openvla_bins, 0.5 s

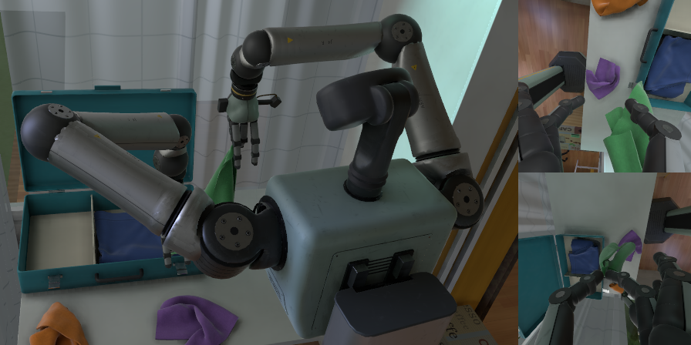R -58 -81 1365, -15 70 70, 34 70 -63, 1, tips 0 -11 144, 23 77 145, 0 8 145, -23 82 144. L -223 156 1346, -12 80 59, -33 -59 73, 60, tips 0 40 145, 23 -103 129, 0 -38 147, -23 -102 130. Base. Camera 1320, 13 -80 -59

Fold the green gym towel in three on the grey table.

128 129 127 128 128 128 0 128 128 128 128 128 128 128 128 128 128 128 128 127 129 126 129 128 129 122 128 128 128 128 128 128 128 128 128 128 128 128 123 101 107
